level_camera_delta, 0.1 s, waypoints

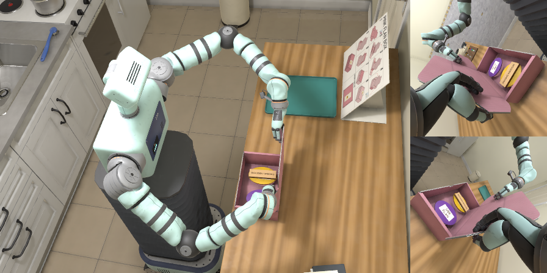R 54 1394 686, 24 97 -1, 12 -2 99, 7, tips 11 37 99, 17 48 102, 4 64 105. L 113 1394 975, 22 97 -8, 29 1 96, 42, tips 10 -9 104, 18 -61 105, 4 -66 106. Base. Camera 2454, -11 81 58, 99 13 0

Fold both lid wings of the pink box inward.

R485500505510522497493t505517493i500486496m499478494 L485500502489478501493t502500500i500507500m500508499 B500499500
